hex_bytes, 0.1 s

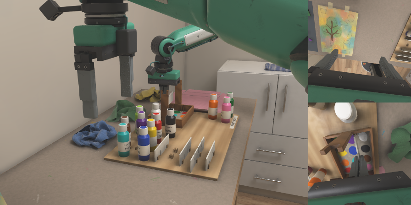R 36 338 1094, 3 100 6, -93 0 36, 2. L -74 143 480, 0 100 0, 37 0 93, 110. Base. Camera 1242, 0 30 95, 100 1 0

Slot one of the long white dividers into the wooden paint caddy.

7FA7F681A7F77EE801FFF800800800800800800000800800800
